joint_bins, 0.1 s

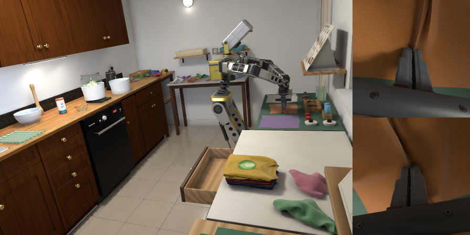R joints 87 38 -117 86 92 -60 -41, 474 -202 814, -1 5 -100, 100 -2 -1, 2. L joints 74 -5 -99 55 83 -73 -30, 476 -72 814, -1 -5 -100, -100 2 0, 2. Torso joints 426. Base. Camera 567 -2294 1501, -41 86 -31, 91 39 -14

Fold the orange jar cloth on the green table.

128 128 128 128 128 128 128 0 129 129 128 131 128 127 131 37 128 128 128 128
